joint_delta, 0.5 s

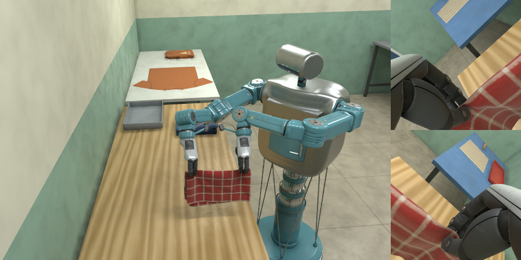R joints 87 6 -36 39 59 -78 -31, 682 -103 271, 1 1 -100, 65 76 1, 0, tips 16 38 123, 21 53 124, 4 54 124. L joints 102 1 -87 79 62 -115 119, 531 25 269, 1 1 -100, -65 -76 -1, 0, tips 16 -38 123, 20 -54 125, 4 -54 124. Torso joints 318. Base. Camera 1413 667 1018, -62 -63 -46, -71 71 -2

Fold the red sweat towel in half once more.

R484513515508508494545499t501508497i500493497m500499499 L534498473481534523446499t501490496i500508497m500503499 T499 B500500500
